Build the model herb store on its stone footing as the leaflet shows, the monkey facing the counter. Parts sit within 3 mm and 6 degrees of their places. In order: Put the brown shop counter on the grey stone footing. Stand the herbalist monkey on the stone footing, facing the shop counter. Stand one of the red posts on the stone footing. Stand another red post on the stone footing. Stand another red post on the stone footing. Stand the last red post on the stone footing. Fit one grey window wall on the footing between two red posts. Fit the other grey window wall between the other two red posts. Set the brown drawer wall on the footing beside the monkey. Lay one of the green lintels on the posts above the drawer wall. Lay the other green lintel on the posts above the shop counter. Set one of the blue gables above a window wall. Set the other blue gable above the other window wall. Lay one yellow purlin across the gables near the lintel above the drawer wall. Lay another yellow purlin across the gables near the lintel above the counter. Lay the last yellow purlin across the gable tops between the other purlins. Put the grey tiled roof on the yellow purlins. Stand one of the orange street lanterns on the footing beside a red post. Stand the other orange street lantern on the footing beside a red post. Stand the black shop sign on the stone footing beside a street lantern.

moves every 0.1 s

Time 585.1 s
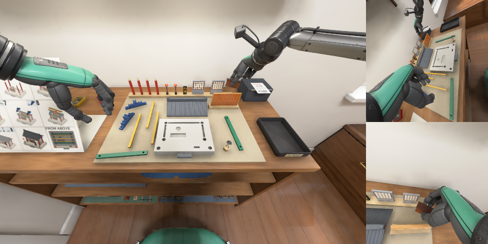C546 R554566371471595506533504594011t515534624i524561625m506561625r490542556l478542551e605516272 L447551304500600500424500435030t515476624i521431625m504431625r488430622l472428609e372529233 E500533

R489490486499481501500
R487489483499481501500e507498492
R482488479499482501500
R476487471500487501500
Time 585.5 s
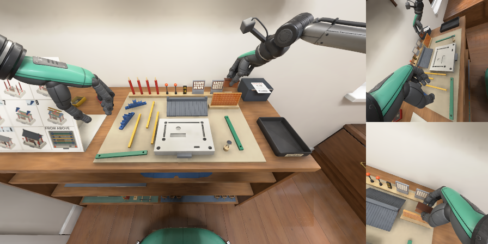C546 R548562363469595496506506600011t515534624i524561625m506561625r490542556l478542551e608516269 L447550304500600500424500435030t515476624i521431625m504431625r488430622l472428609e372529233 E500533

R470486464500493501500t500512496i498492497m500493497r500501500
R466487461
R463489460499499500500
R462492461e498487497
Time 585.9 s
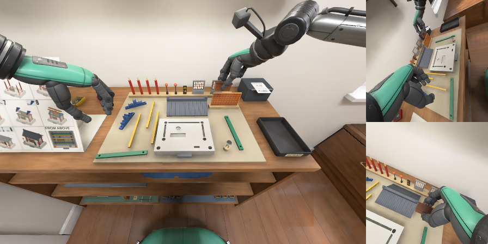C546 R534556347469595494499506600011t514534624i523560625m506560625r490543556l478542551e610514266 L447550304500600500424500435030t515476624i521431625m504431625r488430622l472428609e372529233 E500533

R462495462
R460498463
R459501463
R458505465
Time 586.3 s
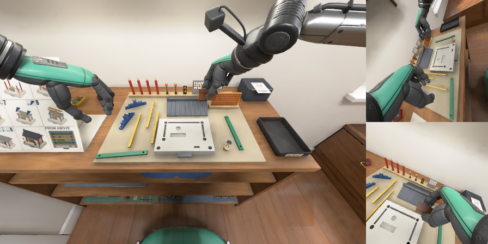C546 R517555332469595494499506600011t514534624i523560625m506560625r490543556l478542551e607509267 L447550304500600500424500435030t515476624i521431625m504431625r488430622l472428609e372529233 E500533

R458509466e479488515
R458516469e476490518
R461522472e473494520
R468531478e476501520
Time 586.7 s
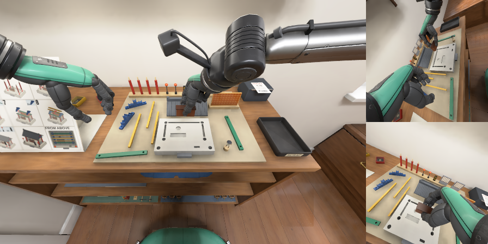C546 R500562318469595494499506600011t514534624i523560625m506560625r490543556l478542551e598505274 L447550304500600500424500435030t515476624i521431625m504431625r488430622l472428609e372529233 E500533

R476535484e479505518
R486534491
R495529497
R499523499
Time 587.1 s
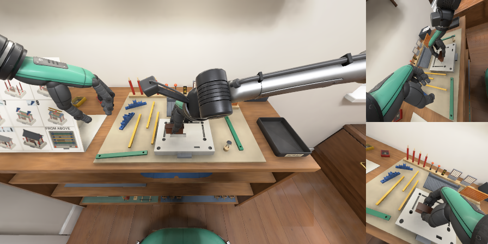C546 R493576314469595494499506600011t514534624i523560625m506560625r490543556l478542551e591509281 L447551304500600500424500435030t515476624i521431625m504431625r488430622l472428609e372529233 E500533

R500516500
R500508500
Rt502513496i499493498
hold
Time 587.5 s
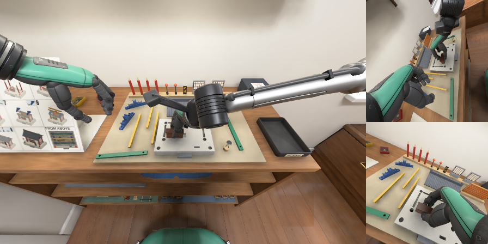C546 R493581314469595494499506600011t514534624i523560625m506560625r490543556l478542551e590511282 L447551304500600500424500435030t515476624i521431625m504431625r488430622l472428609e372529233 E500533

hold
hold
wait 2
R501500501
R502501502
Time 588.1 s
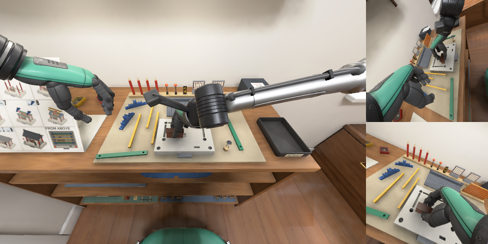C546 R493581314469595494499506600011t515534624i523560625m506560625r490543556l478542551e590511282 L447551304500600500424500435030t515476624i521431625m504431625r488430622l472428609e372529233 E500533

R504502503
R504502504501501500500
R504502504
R504502504501501500500
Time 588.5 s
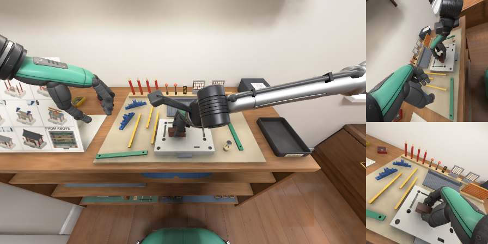C546 R495582316469595495500505600011t515534624i523560625m506560625r490543556l478542551e591512281 L447551304500600500424500435030t515476624i521431625m504431625r488430622l472428609e372529233 E500533

R503502504
R501503502e500498500
R500503500
R500502500
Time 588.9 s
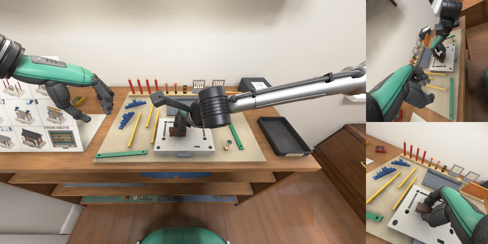C546 R495582316469595496501505600011t515534624i523560625m506560625r490543556l478542551e592512281 L447550304500600500424500435030t515476624i521431625m504431625r488430622l472428609e372529233 E500533

R501500501
hold
R501500501
R501500501
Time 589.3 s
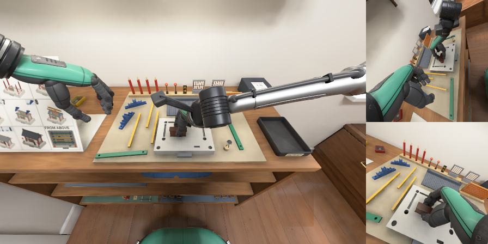C546 R495583317469595496501505600011t515534624i523560625m506560625r490543556l478542551e592512281 L447550304500600500424500435030t515476624i521431625m504431625r488430622l472428609e372529233 E500533

R501500500501500499500
R500501499503500498500
R499501498504500497500
R499502498505500497500
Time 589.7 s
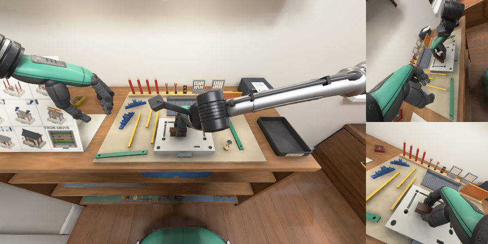C546 R496583317472596500501500600011t515534624i523560625m506560625r490543556l478542551e591512282 L447550304500600500424500435030t515476624i521431625m504431625r488430622l472428609e372529233 E500533

R499502498504500497500
R499502499
R499502499
R500501500
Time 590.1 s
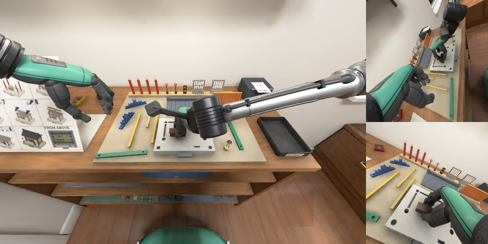C546 R495584317474596503501497600011t515534624i523560625m506560625r490543556l478542551e589512283 L447550304500600500424500435030t515476624i521431625m504431625r488430622l472428609e372529233 E500533

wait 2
Rt501508498i500496499m500496499
Rt500501500i500499500m500499500
Rt500499500i500501500m500501500
Rt500499500i500502500m500502500
Rt500498500i500502500m500502500
Rt500498500i500503500m500503500
Rt500493500i500507500m500508500r500499502l500499502
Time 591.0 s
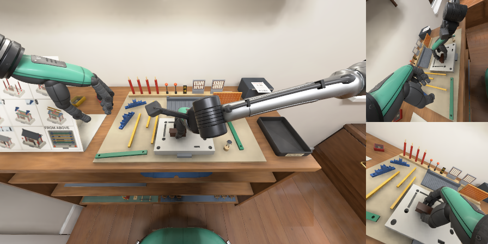C546 R495584317474596502501498600018t515530624i524564625m506564625r490543556l478542551e589512283 L447550304500600500424500435030t515476624i521431625m504431625r488430622l472428609e372529233 E500533

Rt500493500i500507500m500508500r500497504l500499503
Rr500498506l501497504
Rr500500504l501499505
Rr500500503
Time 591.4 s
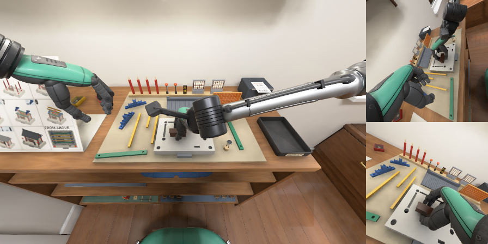C546 R495584317474596502501498600031t515524624i524570625m506571625r490541562l479539556e589512283 L447550304500600500424500435030t515476624i521431625m504431625r488430622l472428609e372529233 E500533

Rr500500502l500500503
Rr500500502
Rr500500502l500500502
hold
Rr500499502
hold
Li500499500
Lt499506502i499491502m500506497r500503499
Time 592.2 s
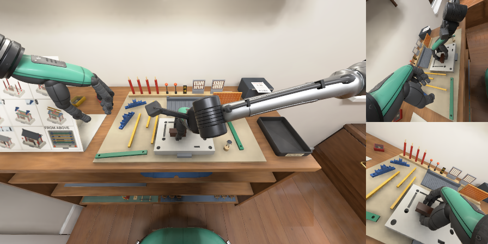C546 R495584317474596502501498600031t515524624i524570625m506571625r490540566l479539560e589512283 L447550304500600500424500435030t515476624i521431625m504431625r488430622l472428609e372529233 E500533

Lt499519502i497479502m501521481r501517489l502510497
Lt500529500i496470499m501523465r502528470l505525485
Lt501528497i496475496m501515461r502525453l507532463
Lt501518496i498485496m500505471r502512463l504520456
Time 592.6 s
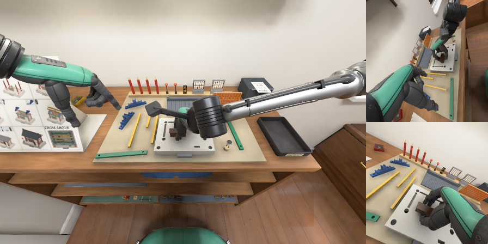C546 R495584317474596502501498600031t515524624i524570625m506571625r490540566l479539560e589512283 L447550304500600500424500435061t515504625i517400626m505455590r490459590l478455591e372529233 E500533

Li498494498m501501487r501501478
Lm501501494r500499492
Lr500499495l500499497
Lt500497501i500501500
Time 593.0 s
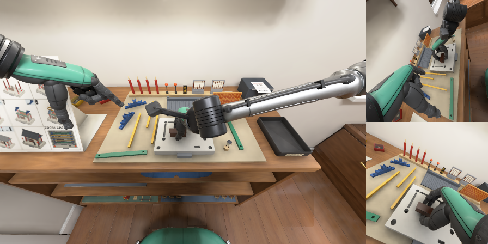C546 R495584317474596502501498600031t515524624i524570625m506571625r490540566l479539560e589512283 L447550304500600500424500435071t515512623i515394624m506456575r490460567l479461560e372529233 E500533

R500493499 L505498500500498499500t500487502i500506502m500500499l500500499
R501483499i500499500 L512496500499494499500t500482502i500511502
R510474499501497499500m500499500 L522497500498489498500i500515501
R523472497500492497500e528488477 L531501500497485497500t500489500i500512500
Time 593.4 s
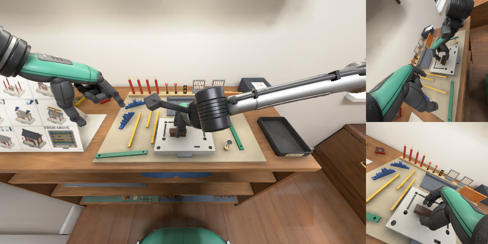C546 R497578316474597503499497600031t515524624i524569625m506570625r490540566l479539560e592509280 L452549304502600498430500429049t516496625i515407626m506456574r490460566l478461560e373529237 E500533

R537473496500488496500e541490465 L538504501497482496500t500488499i500509499
R547475494500486496500e548500456 L541506500498481496500t500487500i500511500
R551479493501485496500e548510451 L542508500498481496500t500490500i500512500
R552479494501484495500 L542508500498481496500t500498500i500511500
